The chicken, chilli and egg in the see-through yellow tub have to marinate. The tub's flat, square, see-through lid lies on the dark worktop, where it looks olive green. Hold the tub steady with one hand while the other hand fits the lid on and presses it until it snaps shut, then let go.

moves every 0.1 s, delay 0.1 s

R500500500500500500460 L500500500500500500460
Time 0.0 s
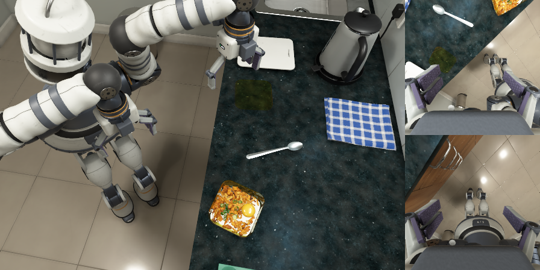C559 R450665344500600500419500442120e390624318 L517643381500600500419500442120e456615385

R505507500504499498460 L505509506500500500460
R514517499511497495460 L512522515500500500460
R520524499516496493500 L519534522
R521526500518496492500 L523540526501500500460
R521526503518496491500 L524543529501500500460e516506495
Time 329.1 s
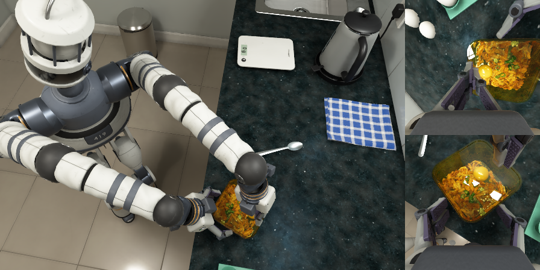C559 R511705309555581520535500406099e417650322 L536696306523596485419527553000e479642365

hold
hold
hold
hold
hold
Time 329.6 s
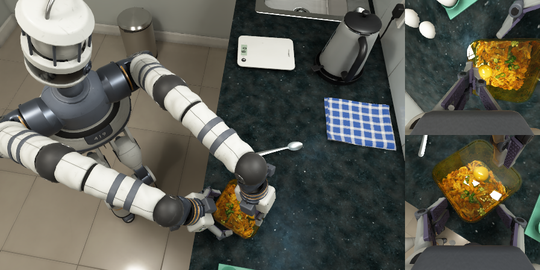C559 R511705309555581520535500406099e417650322 L536696306523596485419527553000e479642365

hold
hold
hold
hold
hold
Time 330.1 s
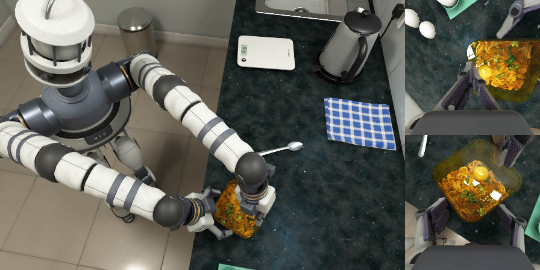C559 R511705309555581520535500406099e417650322 L536696306523596485419527553000e479642365

hold
hold
hold
hold
hold
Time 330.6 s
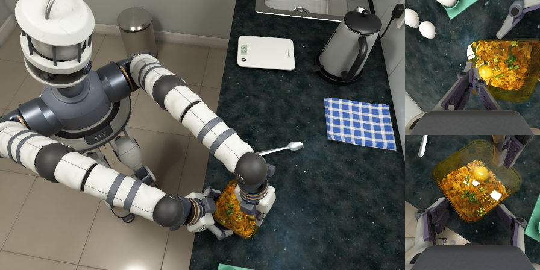C559 R511705309555581520535500406099e417650322 L536696306523596485419527553000e479642365

hold
hold
hold
hold
hold
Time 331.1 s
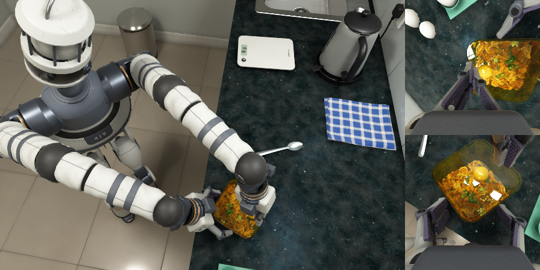C559 R511705309555581520535500406099e417650322 L536696306523596485420527553000e479642365

hold
hold
hold
hold
hold
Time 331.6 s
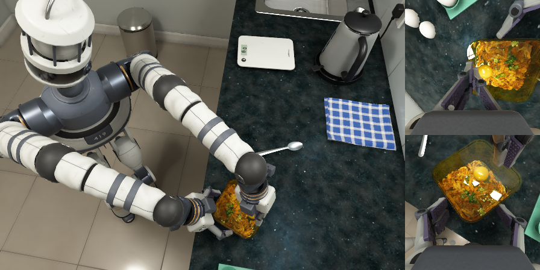C559 R511705309555581520535500406099e417650322 L536696306523596485420527553000e479642365

hold
hold
hold
hold
hold
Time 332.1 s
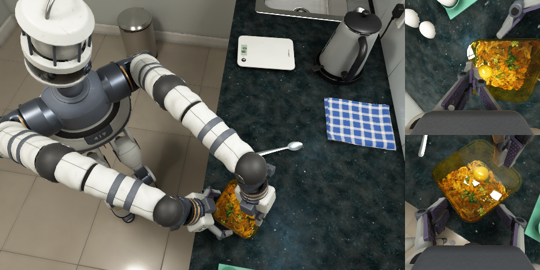C559 R511705309555581520535500406099e417650322 L536696306523596485420527553000e479642365

hold
hold
hold
hold
hold
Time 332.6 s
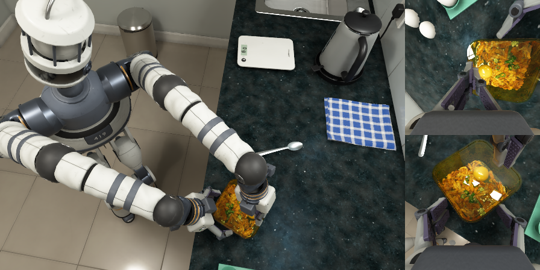C559 R511705309555581520535500406099e417650322 L536696306523596485420527553000e479642365

hold
hold
hold
hold
hold
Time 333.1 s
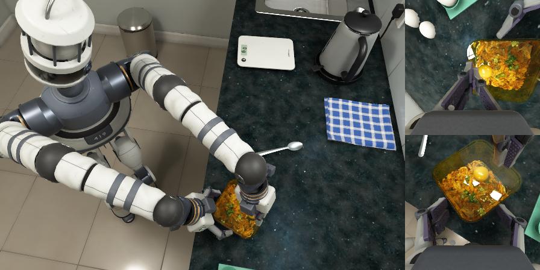C559 R511705309555581520535500406099e417650322 L536696306523596485420527553000e479642365

hold
hold
hold
hold
hold
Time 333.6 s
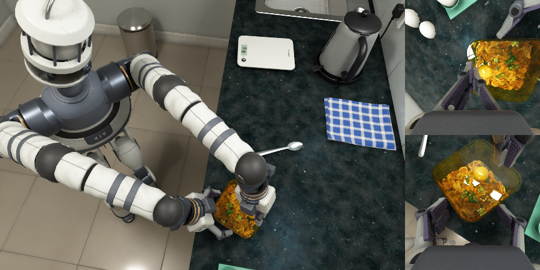C559 R511705309555581520535500406099e417650322 L536696306523596485420527553000e479642365

hold
hold
hold
hold
hold
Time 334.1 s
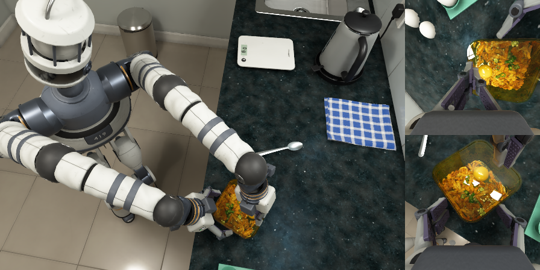C559 R511705309555581520535500406099e417650322 L536696306523596485420527553000e479642365

hold
hold
hold
hold
hold
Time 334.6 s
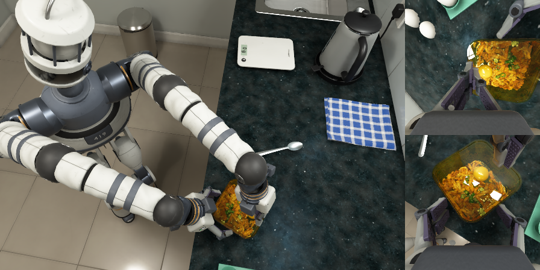C559 R511705309555581520535500406099e417650322 L536696306523596485420527553000e479642365

hold
hold
hold
hold
hold
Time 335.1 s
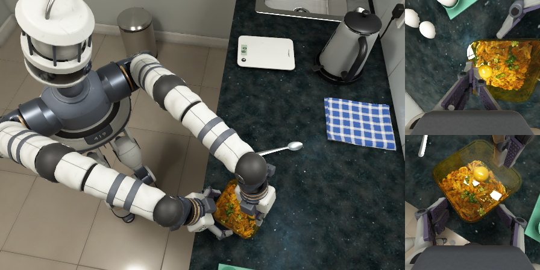C559 R511705309555581520535500406099e417650322 L536696306523596485420527553000e479642365

hold
hold
hold
hold
hold
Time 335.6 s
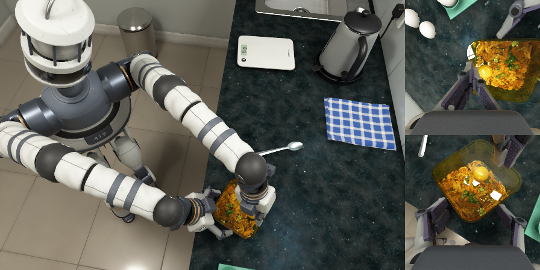C559 R511705309555581520535500406099e417650322 L536696306523596485420527553000e479642365

hold
hold
hold
R502502499500500500504 L501518499
R501502499 L500514500
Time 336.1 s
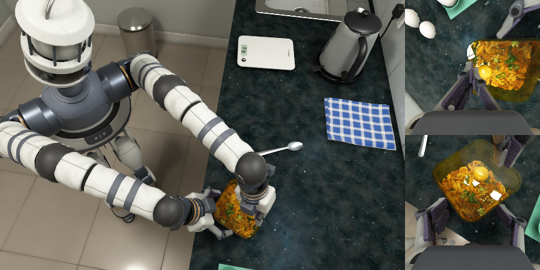C559 R511705309555581520535500406099e417650322 L536696306523596485420527553000e479642365

R501503499 L500509500
R500503500 L500504501
L501501504501497501500
L504498508501494501500
L509498512500490500500
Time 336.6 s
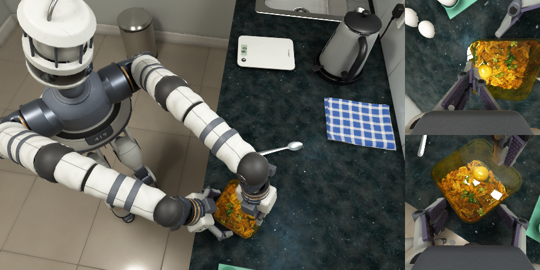C559 R511705309555581520535500406103e417649322 L536695307521597487418525551000e480642365

L513499516500486500500
L515502518501483500500
L515504519501482501500
L511507515501482501500
L507509509500484500500
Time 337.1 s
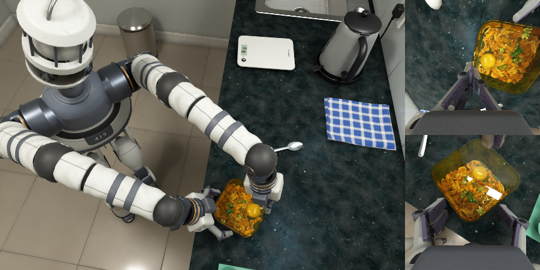C559 R511705309555581520535500406103e417649322 L543694315523597493407525527000e481641367

L502509503500490500500
L501508501
hold
hold
hold
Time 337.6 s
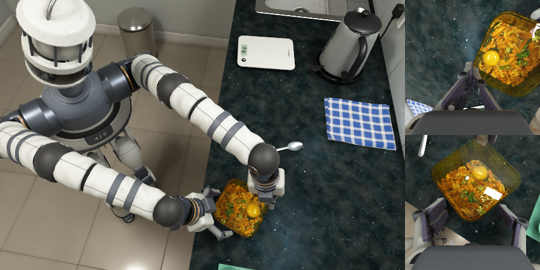C559 R511705309555581520535500406103e417649322 L544695317524597495404525516000e481641366

hold
hold
hold
R500502500
R500503501
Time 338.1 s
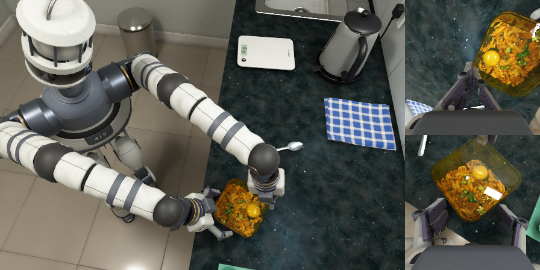C559 R511705309555581520535500406103e417649322 L544695317524597495404525516000e481642366

R500503501
R500502500
hold
hold
hold
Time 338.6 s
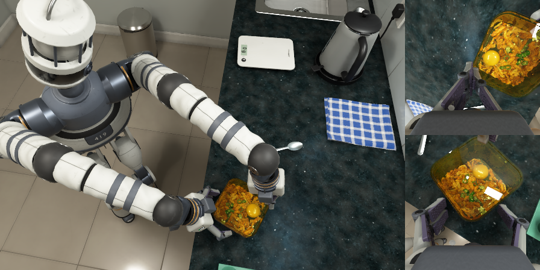C559 R510706310555581520535500406103e416649322 L544695317524597495404525516000e481642366

hold
hold
hold
hold
hold
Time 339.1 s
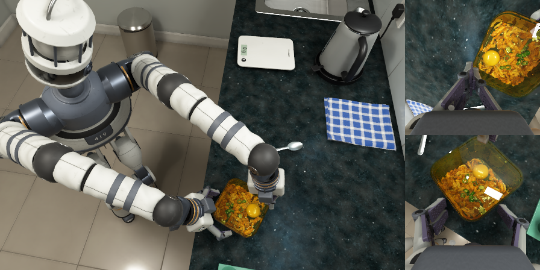C559 R510706310555581520535500406103e416649322 L544695317524597495404525516000e481642366

hold
hold
hold
hold
hold
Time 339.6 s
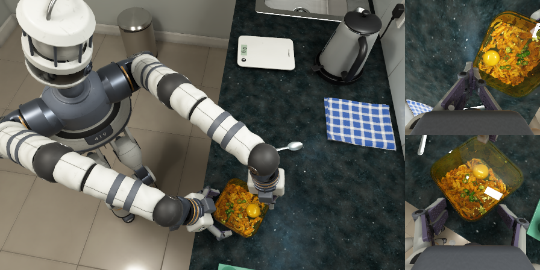C559 R510706310555581520535500406103e417649322 L544695317524597495404525516000e481642366

hold
hold
hold
hold
hold
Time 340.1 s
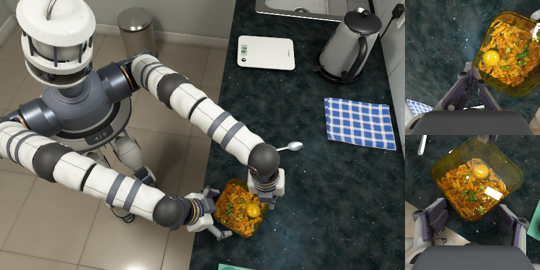C559 R510706310555581520535500406103e417649322 L544695317524597495404525516000e481642366

hold
hold
L500504500
L501502500
L503502501
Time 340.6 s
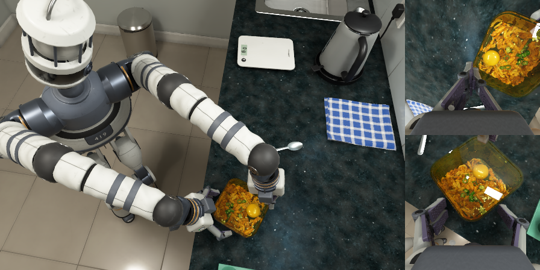C559 R510706310555581520535500406103e417649322 L544695317524597495404525516000e481642366

L505503501
R501500500 L504505501
L502508500
R502501500 L501510500
R503500500 L501513500
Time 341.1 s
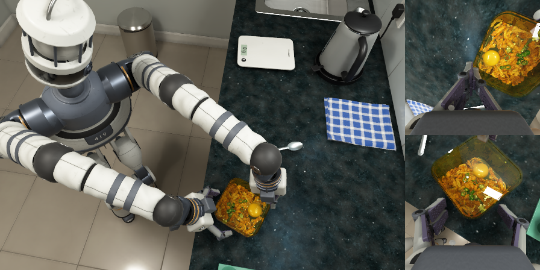C559 R510706310555581520535500406103e417649322 L545695317524597495404525516000e482642367

L502515500
R503500499 L502517499
L502519499
L501520499
R503500499 L501521499
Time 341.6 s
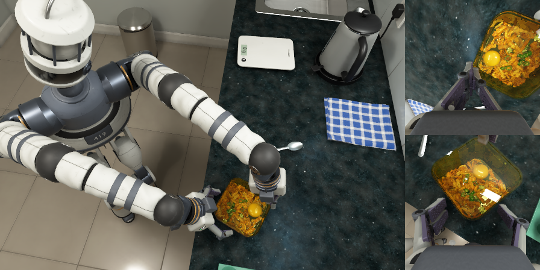C559 R511705310555581520535500406103e417650322 L545696317526596494405526515000e482642366

L502522499502500502500
hold
hold
hold
hold
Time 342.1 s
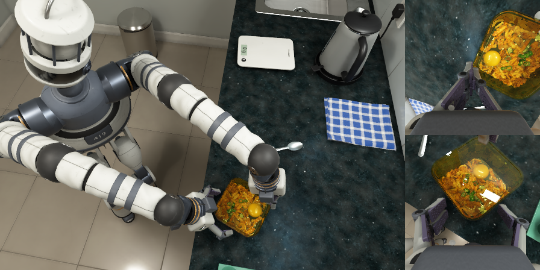C559 R511705310555581520535500406103e418651322 L545696317526596495405527516000e482643366

R504499498
R505498497
hold
hold
hold
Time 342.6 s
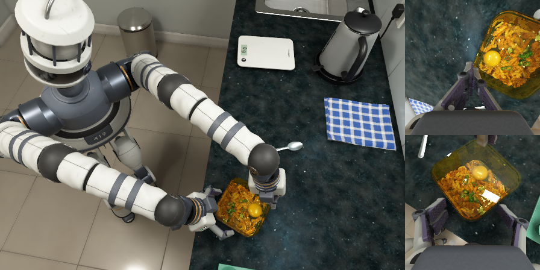C559 R512705310555581520535500406103e418652322 L545696317526596495405527516000e482642366

hold
hold
hold
hold
hold
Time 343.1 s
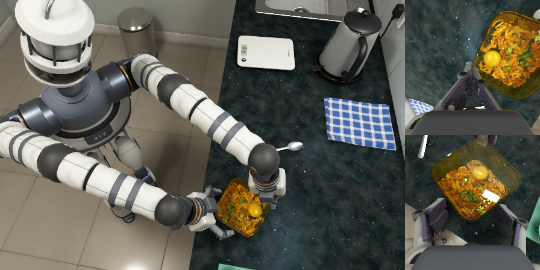C559 R512705310555581520535500406103e418652322 L545696317526596495405527516000e482642366

hold
hold
hold
hold
hold
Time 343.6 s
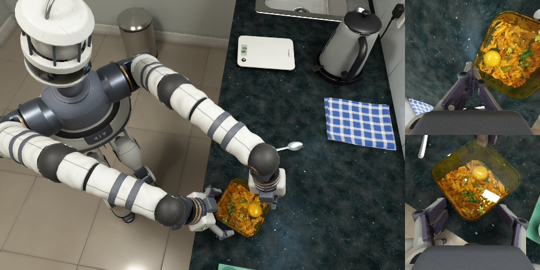C559 R512705310555581520535500406103e418652322 L545696317526596495405527516000e482642366

hold
hold
hold
hold
hold
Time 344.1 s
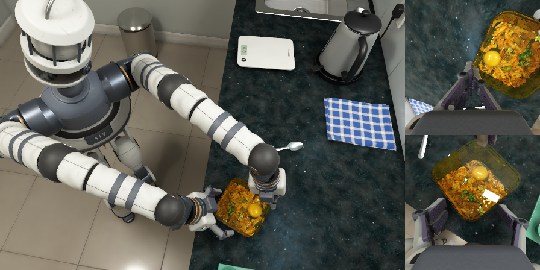C559 R512705310555581520535500406103e418652322 L545696317526596495405527516000e482642366

hold
hold
hold
hold
hold
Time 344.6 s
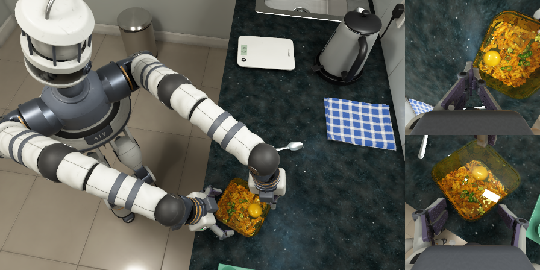C559 R512704310555581520535500406103e418652322 L545696317526596495405527516000e482642366

hold
hold
hold
hold
hold
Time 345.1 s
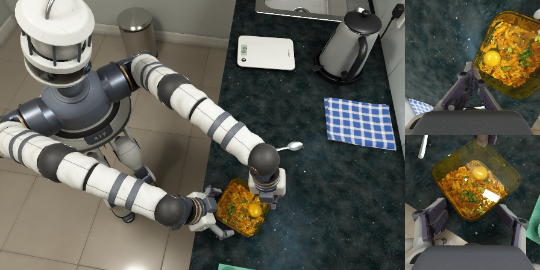C559 R512704310555581520535500406103e418652322 L545696317526596495405527516000e482642366

hold
hold
hold
hold
hold
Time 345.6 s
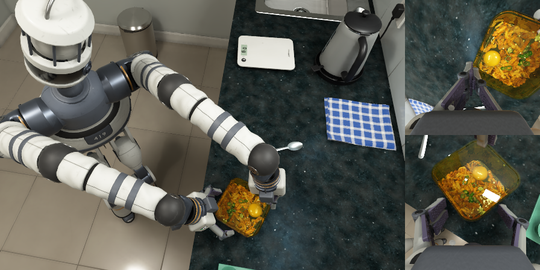C559 R512704310555581520535500406103e418651322 L545696317526596495405527516000e482642366

R489498493500500500460 L501519500
R476494489501500500460 L500516500
R469488487506503499460 L497515500
R472488490511505499500 L494515500
R481492495515507498500 L492515500
